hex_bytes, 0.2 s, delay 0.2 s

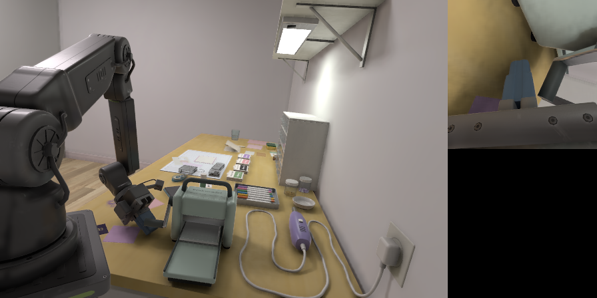R -153 365 588, 71 58 -39, 51 -81 -28, 0. Camera 386, 2 23 97, 99 -10 0

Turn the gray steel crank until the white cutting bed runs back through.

74E9A2703800800800FFF
